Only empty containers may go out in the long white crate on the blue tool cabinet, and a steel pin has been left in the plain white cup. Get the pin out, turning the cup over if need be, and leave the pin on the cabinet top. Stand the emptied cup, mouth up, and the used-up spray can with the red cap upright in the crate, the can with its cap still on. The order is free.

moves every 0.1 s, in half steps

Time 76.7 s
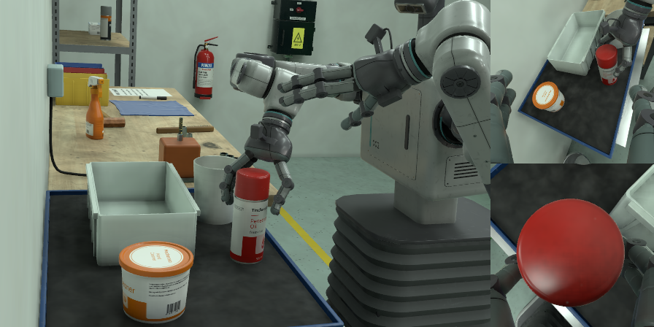C516 R511596530476584452410500544083t500449645i512549647m488549647e511551652 L532541484433554550573537557126t500575645i512426647m488426647e622584476

hold
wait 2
Rt500507500i500495500m500495500
hold
Rt500505500i500495500m500495500
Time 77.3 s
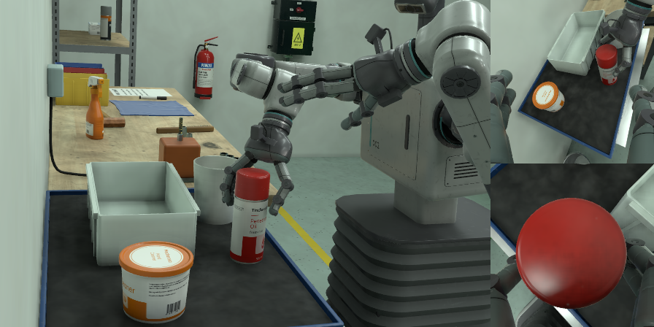C516 R511597530476584452410500544078t500452645i512547647m488547647e511551652 L532541484433554550573537557126t500575645i512426647m488426647e622584476

Ri500495500m500495500
Ri500495500m500495500
Rt500501500i500495500m500495500
Rt500504500i500495500m500495500
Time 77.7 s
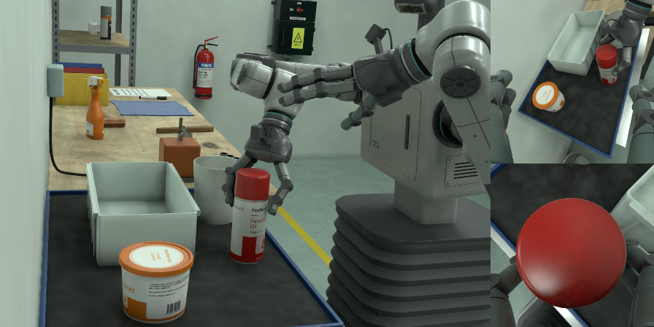C516 R511597530476584452410500544067t500456645i512540647m488540647e511551652 L532541484433554550573537557126t500575645i512426647m488426647e622584476

Rt500505500i500495500m500495500
Rt500505500i500495500m500499500
Rt500505500i500495500m500501500
Rt500504500i500497500m500497500
Rt500512499i500491499m500489499
Rt500520496i500484497m500483497
Rt500522495i500482496m500482497
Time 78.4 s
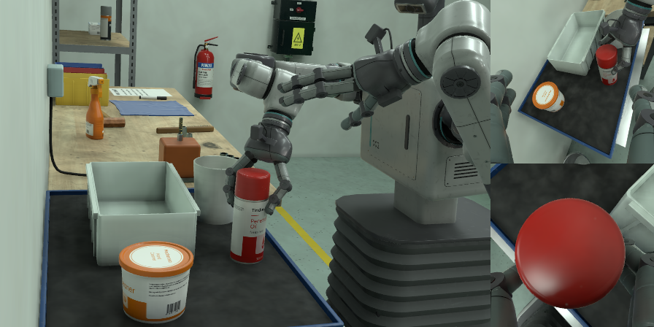C516 R511597530476584452410500544058t500461646i512536647m488538647e511551652 L532541484433554550573537557126t500575645i512426647m488426647e622584476

R500488503t500524494i500481496m500481496
R500476503
R498450506
R494422511i500481496
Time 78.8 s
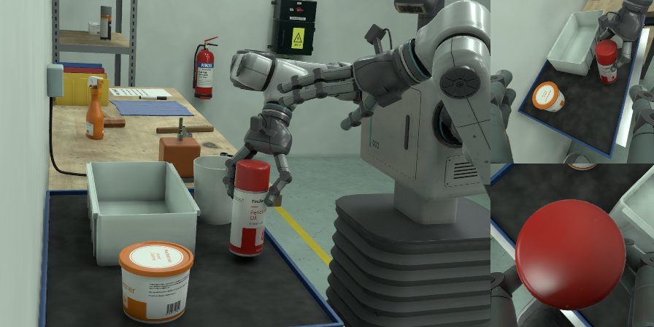C516 R510590530476584452410500544058t500462645i512536647m488538646e511549652 L532541484433554550573537557126t500575645i512426647m488426647e622584476

R480396522500502500500
R462386536500506500500
R441392550500512500500
R425414563500516500500
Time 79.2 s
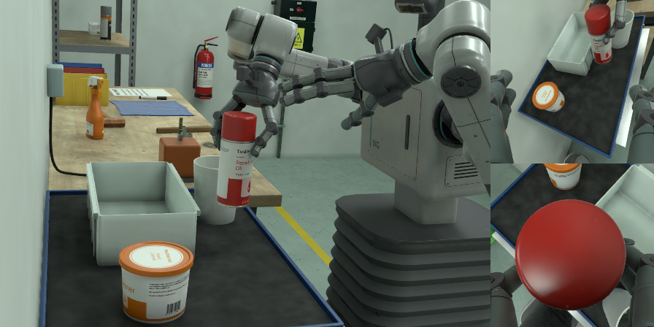C516 R500569538473585454413500550058t500462645i512536647m488538646e510540657 L532541484433554550573537557126t500575645i512426647m488426647e622584476

R412436571500520500500
R405454573500524500500
R400470576500526500500
R397484577499528502500
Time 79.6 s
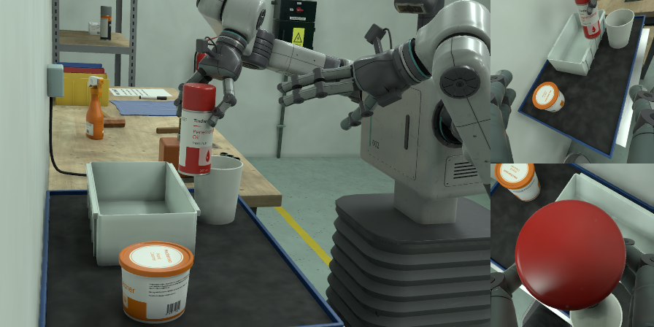C516 R482561552467585458421500562058t500462645i512536647m488538646e509536667 L532541484433554550573537557126t500575645i512426647m488426647e622584476

R395502575499530502500
R396516574500530500500
R405540566500526500500
R418566555500520500500
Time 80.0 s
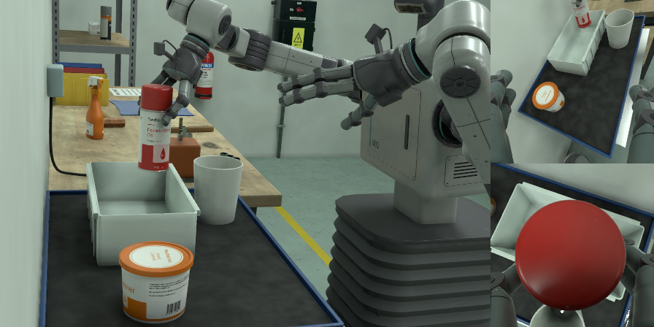C516 R457567568458584466437500578058t500462645i512536646m488538646e507539675 L532541484433554550573537557126t500575645i512426647m488426647e622584476

R442588541502512501500
R466602527
R487594513
R498572506
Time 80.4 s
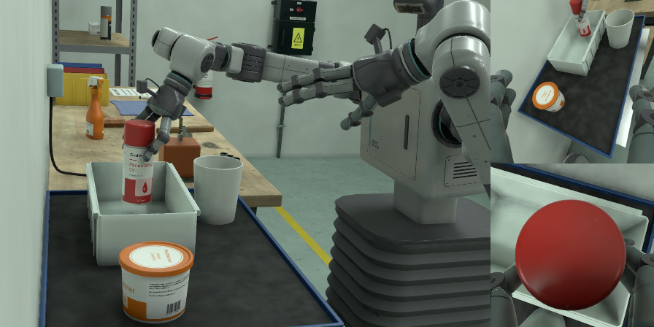C516 R450586572457585469440500580058t500462645i512536647m488538646e506548680 L532541484433554550573537557126t500575645i512426647m488426647e622584476

R503544502
R505526504
R505512504
hold
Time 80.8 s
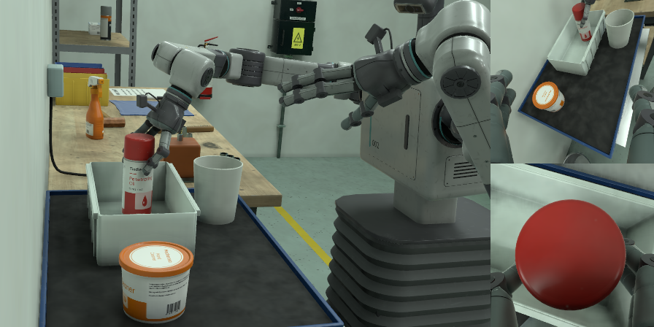C516 R450594573457584468440499580058t500462645i512536647m488538646e506551681 L532541484433554550573537557126t500575645i512426647m488426647e622584476

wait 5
R503494502
hold
hold
hold
R503496502
R503502502
R502506504
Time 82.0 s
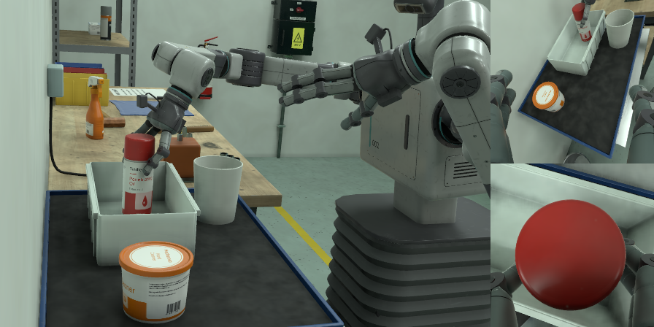C516 R450594572457584468440499580058t500462645i512536646m488538646e506551680 L532541484433554550573537557126t500575645i512426647m488426647e622584476

R500506503
R500504503
R503506502
R503494502
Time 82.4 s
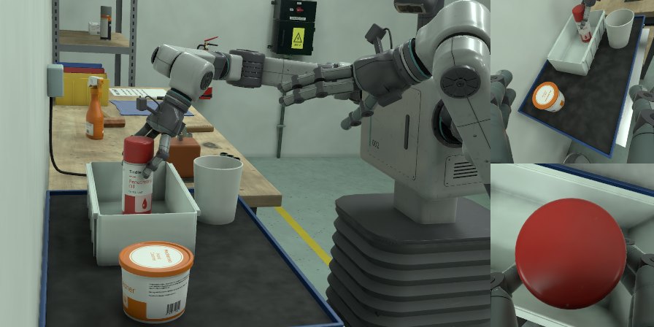C516 R450596572457584468440500580058t500462645i512536646m488538646e506552680 L532541484433554550573537557126t500575645i512426647m488426647e622584476

hold
hold
R502496504
hold
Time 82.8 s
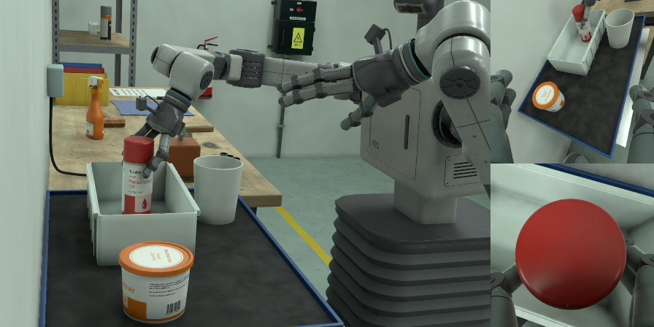C516 R450596572457585468440499580058t500462645i512536647m488538646e505552680 L532541484433554550573537557126t500575645i512426647m488426647e622584476

hold
Rt500516497i500486498m500487498
Rt500505500i500496500m500496500
R502498504498502499500t500499500i500501500m500501500
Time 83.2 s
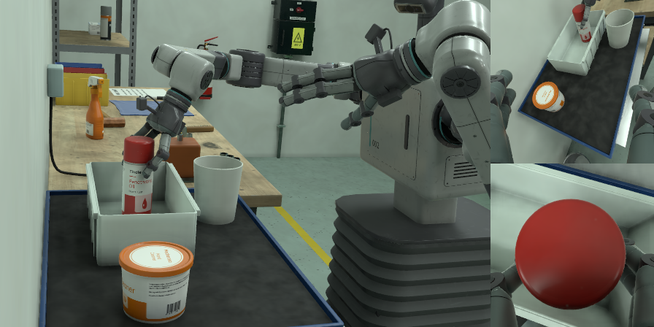C516 R450595572457584468440500580059t500461645i512536647m488538647e506552680 L532541484433554550573537557126t500575645i512426647m488426647e622584476

Rt500499500i500501500m500501500
R503498502500500500500t500499500i500502500m500502500
R503496502t500498500i500502500m500502500
R508484506499498502500t500494500i500507500m500506500
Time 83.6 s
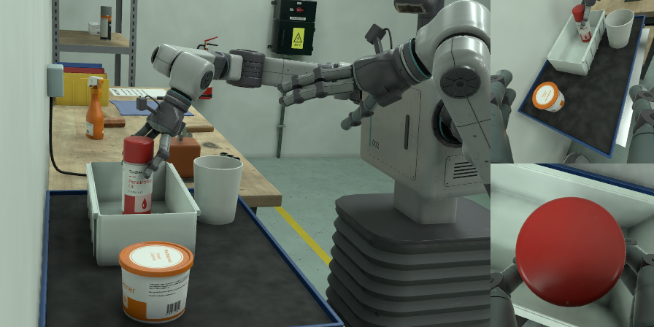C516 R450595572457585468441500580065t500458646i512540647m488541647e505552680 L532541484433554550573537557126t500575645i512426647m488426647e622584476

R514468511t500489500i500512500m500511500
R522444520500500500500t500486500i500516500m500515500
R536422528t500484500i500517500m500517500
R557410537499498502500t500483500i500517500m500518500
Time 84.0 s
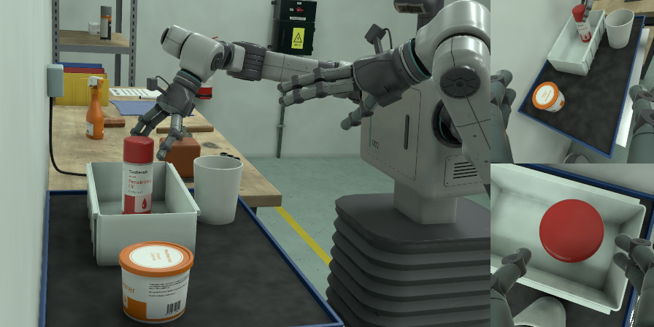C516 R456583576457584468440500580100t500441646i512558647m488559647e506548685 L532541484433554550573537557126t500575645i512426647m488426647e622584476

R577410548496494505500t500485500i500517499m500518499
R594434556494488508500t500488500i500513499
R607460561490482513500
R616486563487480513500t500496499m500502500
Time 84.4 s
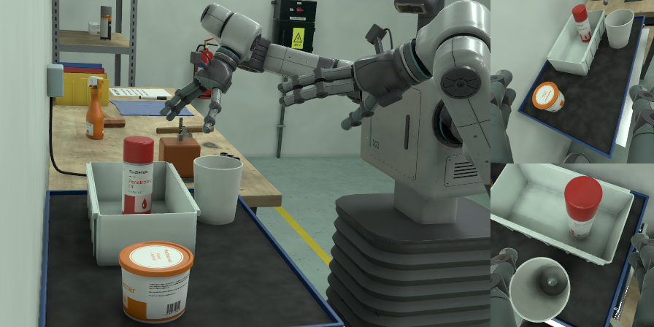C516 R477571588454578458432499574126t500426646i512574646m488574646e509543702 L532541484433554550573537557126t500575645i512426647m488426647e622584476

R616506560487480510500
R614524556487480510500
R609534552486480512500t500499500e541524588
R588540541486480512500
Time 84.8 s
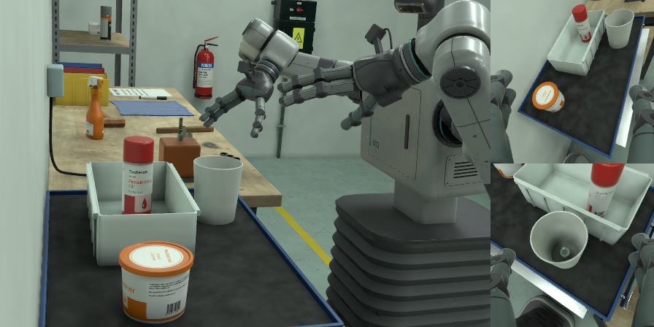C516 R500576598454569444423500563126t500425645i512574646m488574646e517548722 L532541484433554550573537557126t500575645i512426647m488426647e622584476

R565542528488482509500
R533536510492488504500
R508524496
R499512494
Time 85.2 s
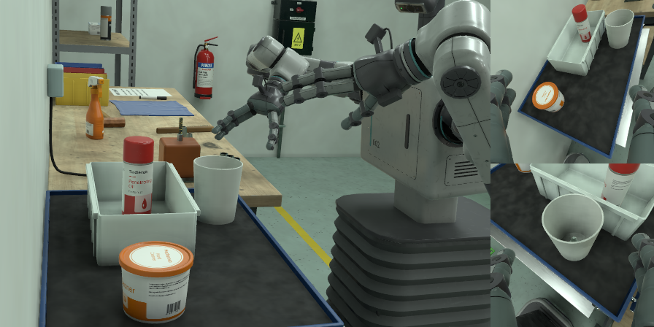C516 R506583599456564437418500558126t500425645i512574646m488574646e521552729 L532541484433555550573537557126t500575645i512426647m488426647e622584476

R501504498500500500500
hold
hold
hold
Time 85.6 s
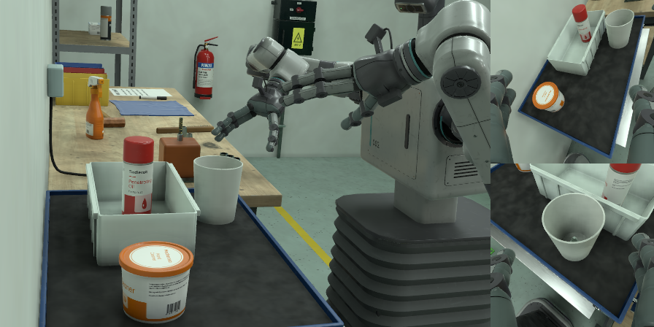C516 R506583599456564437418500558126t500425645i512574646m488574646e521553729 L532541484433554550573537557126t500575645i512426647m488426647e622584476

R500498503
R498498503
R498500503
hold
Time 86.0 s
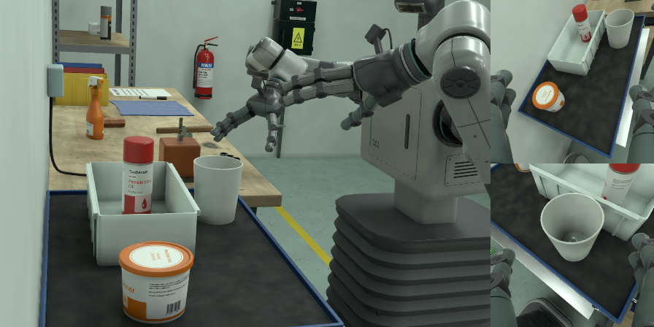C516 R505583599456565438418500558126t500425645i512574646m488574646e521553729 L532541484433554550573537557126t500575645i512426647m488426647e622584476

hold
hold
R497506495t500503501i500497501m500497501
R488516483t500508502i500493502m500493502
R479532466t500503501i500497501m500497501
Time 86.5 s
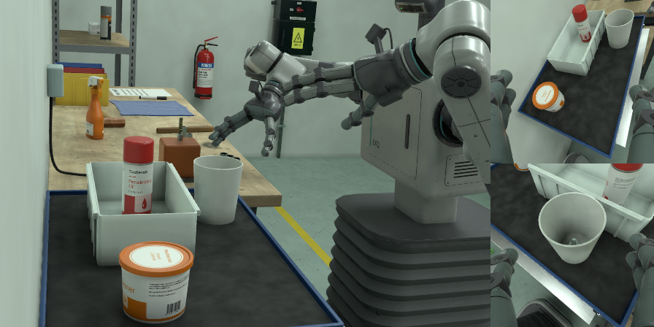C516 R503586597456565438418500558123t500430647i512570648m488570647e520554727 L532541484433555550573537557126t500575645i512426647m488426647e622584476

R470544454t500499499i500501499m500501499
R467548451m500502499
R469546455i500502499
R476536466499500502500
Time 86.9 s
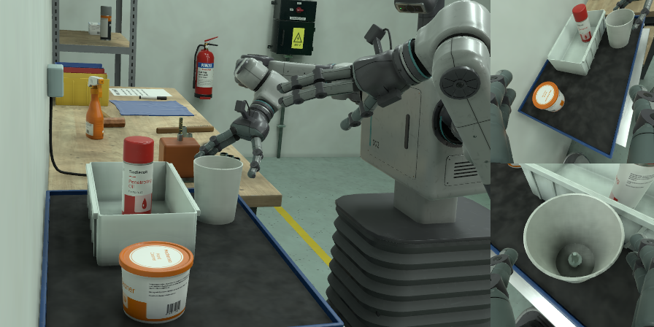C516 R497595587456565438418500558126t500427646i512572646m488572647e514559717 L532541484433555550573537557126t500575645i512426647m488426647e622584476

R481528475e487510472
R488518483
R493510489
hold
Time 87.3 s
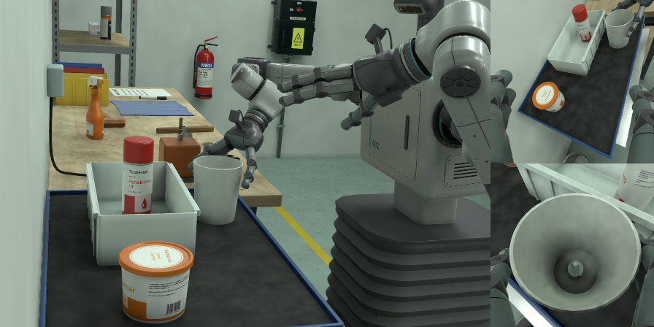C516 R494601582456564437418500558126t500427645i512572646m488572647e512560713 L532541484433554550573537557126t500575645i512426647m488426647e622584476

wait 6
Rt500506500i500494500m500495500
hold
Rt500505500i500495500m500495500
Rt500503500i500495500m500496500
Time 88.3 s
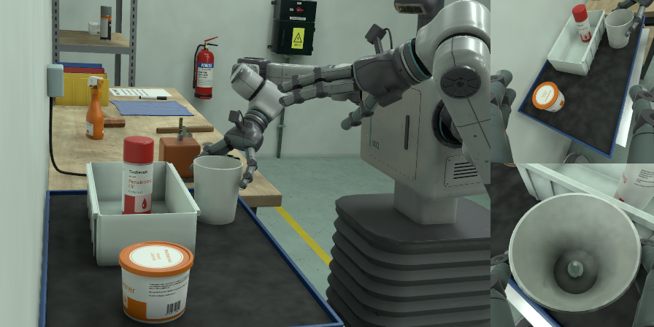C516 R494601582456564437418500558112t500434646i512563647m488564647e512560713 L532541484433554550573537557126t500575645i512426647m488426647e622584476

Ri500495500m500496500
Rt500502500i500495500m500496500
Rt500503500i500495500m500496500
Rt500503500i500495500m500496500
Rt500503500i500501500m500496500
Rt500503500i500502500m500496500
R503496502t500503500m500496500
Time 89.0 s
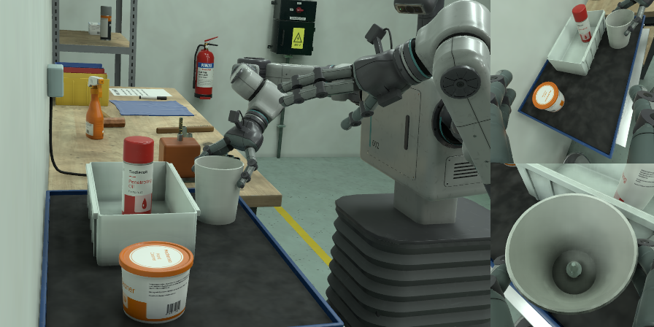C516 R494601582456564437418500558102t500439646i512560647m488558647e512560713 L532541484433554550573537557126t500575645i512426647m488426647e622584476

Rt500504500m500501500
Ri500496500m500497500
Rt500512501i500489501m500489501
Rt500520501i500483501m500481501
Rt500523501i500483502m500480501
R502488501t500525500i500482501m500479500
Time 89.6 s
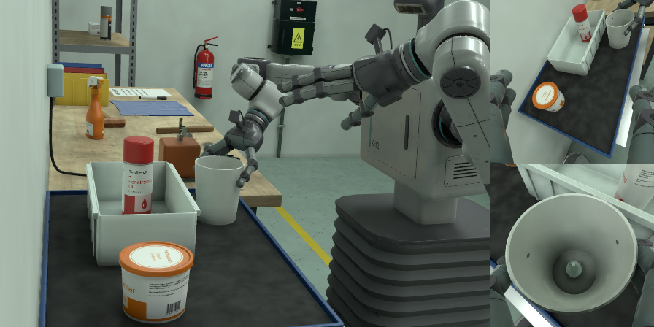C516 R494600582456564437418500558097t500442646i512556647m488556647e512560713 L532541484433554550573537557126t500575645i512426647m488426647e622584476

R503474500
R504452485496502492500
R508432463489508481500
R513428441483516469500
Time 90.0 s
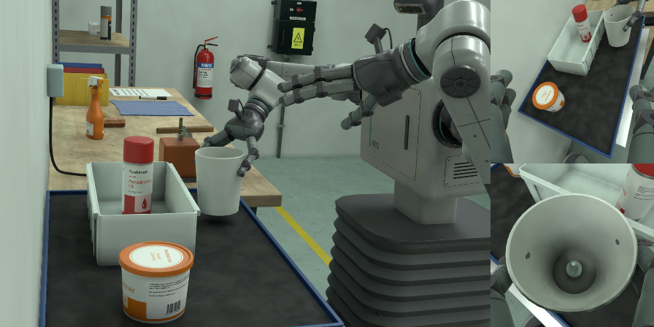C516 R494594580458565437419504559097t500442646i512556647m488556647e510558709 L532541484433554550573537557126t500575645i512426647m488426647e622584476

R517444427479522458500
R517462420477526452500e482504420
R516472418478528450500
R517476414479528448500
